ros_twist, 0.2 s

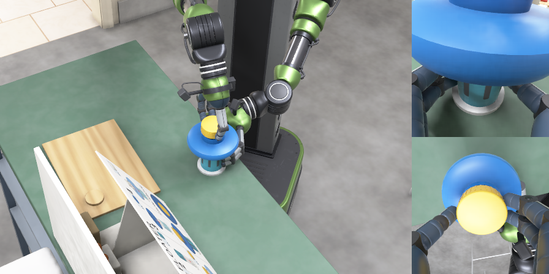R 616 83 1044, 0 0 -100, -77 -64 0, 52, tips 0 -34 146, 12 35 147, -12 35 147. L 607 84 934, 96 -17 -23, -17 -99 0, 49, tips 0 34 145, 12 -33 146, -12 -32 146. Base. Camera 1685 398 2145, -67 -21 -72, -32 95 3

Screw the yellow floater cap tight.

right_twist: {linear: {x: -0.002, y: 0.001, z: 0.001}, angular: {x: 0.00, y: 0.00, z: 1.28}}
right_gripper: {position: 0.057}
right_thumb: {thumb_x: 0.000, thumb_y: -0.015, thumb_z: 0.001}
right_index: {index_x: 0.000, index_y: 0.014, index_z: 0.001}
right_middle: {middle_x: 0.000, middle_y: 0.014, middle_z: 0.001}
left_twist: {linear: {x: 0.000, y: 0.000, z: 0.000}, angular: {x: 0.00, y: 0.00, z: 0.00}}
left_gripper: {position: 0.034}
left_thumb: {thumb_x: 0.000, thumb_y: 0.000, thumb_z: 0.000}
left_index: {index_x: 0.000, index_y: 0.000, index_z: 0.000}
left_middle: {middle_x: 0.000, middle_y: 0.000, middle_z: 0.000}
cmd_vel: {linear: {x: 0.000, y: 0.000}, angular: {z: 0.00}}
